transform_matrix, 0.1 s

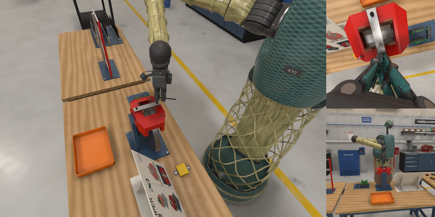R 535 -400 365, -1 -1 -100, -82 -58 1, 4. Base. Camera 986 34 944, -51 -47 -72, -68 73 1
matrix: 0.576 -0.818 -0.007 0.535 -0.818 -0.576 -0.006 -0.400 0.001 0.009 -1.000 0.365; gripper: 0.004
base: 0.000 0.000 0.000

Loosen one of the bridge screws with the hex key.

matrix: 0.638 -0.770 -0.007 0.533 -0.770 -0.638 -0.006 -0.402 0.000 0.009 -1.000 0.363; gripper: 0.000
